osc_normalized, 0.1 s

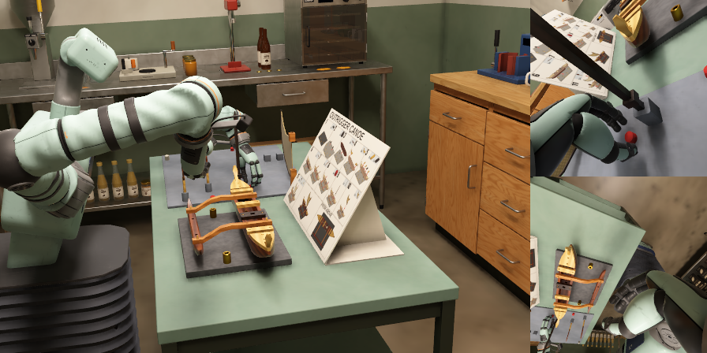R 404 -385 318, 31 93 -20, -42 -5 -90, 20, tips 13 23 105, 20 55 105, 5 56 105. L 578 262 33, 0 0 -100, -51 86 0, 28, tips 13 -19 105, 20 -60 106, 5 -59 106. Base. Camera 329 -1427 626, 16 93 -32, 98 -19 -5

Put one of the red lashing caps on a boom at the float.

[0.000, 0.000, 0.000, 0.000, 0.000, 0.000, 0.50, 0.000, 0.000, 0.000, 0.000, 0.000, 0.000, 0.000, 0.000, 0.000, -0.001, 0.000, -0.023, 0.000, 0.000, 0.000, 0.32, 0.000, 0.000, 0.000, 0.000, 0.000, 0.000, 0.000, 0.000, 0.000, 0.000, 0.000, 0.000]
